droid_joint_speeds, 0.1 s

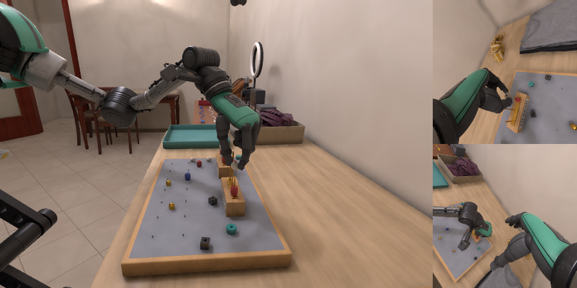R joints 109 19 -59 79 -105 93 -153, 552 4 426, 0 0 -100, 86 52 0, 96, tips 15 -12 123, 21 106 124, 4 106 125, -13 107 122, -28 104 102. L joints 60 19 -37 85 47 -79 -3, 612 54 142, 1 0 -100, -77 64 -1, 5, tips 16 -32 124, 16 -60 126, 7 -45 63, -10 -43 56, -22 -42 51. Torso joints 228. Camera 576 -359 319, -1 95 -32, 100 1 1

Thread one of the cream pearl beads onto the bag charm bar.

[0.00, 0.00, 0.00, 0.00, 0.00, 0.00, 0.00, 0.00, 0.000, 0.000, 0.000, 0.000, 0.000, 0.000, 0.000, 0.000, 0.000, 0.000, 0.000, 0.000, 0.000, 0.000, 0.000, -0.06, 0.01, -0.01, -0.06, -0.02, 0.10, -0.05, 1.00, 0.000, 0.000, 0.000, 0.000, 0.000, 0.000, 0.000, 0.000, 0.000, 0.000, 0.000, 0.000, 0.000, 0.000, 0.000, 0.000]
